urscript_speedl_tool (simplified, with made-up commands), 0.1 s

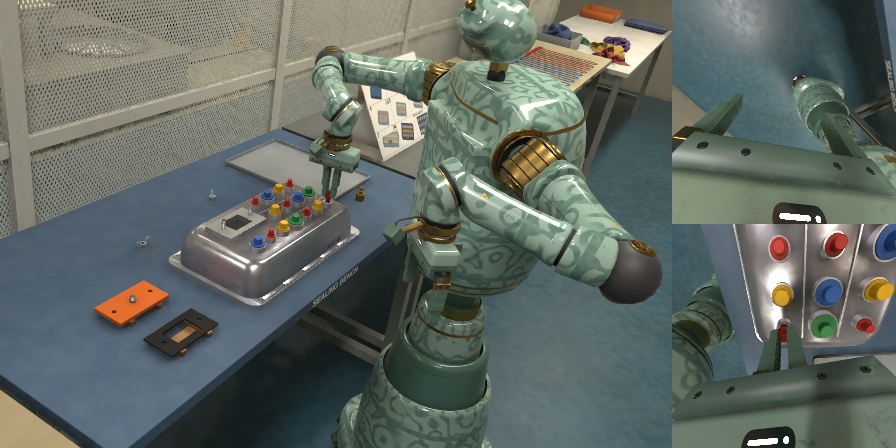R 90 711 1448, 1 100 0, -93 0 37, 11. L 240 628 928, 0 100 0, -22 0 98, 110. Base. Camera 839, 7 48 87, 99 -15 0

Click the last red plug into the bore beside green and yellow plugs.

right: speedl(in_tool([-0.002, 0.001, 0.027, 0.00, 0.00, 0.00]), a=5)
right: rq_move(254)
left: speedl(in_tool([0.000, 0.000, 0.000, 0.00, 0.00, 0.00]), a=5)
left: rq_move(0)
set_base([0.000, 0.000, 0.00])
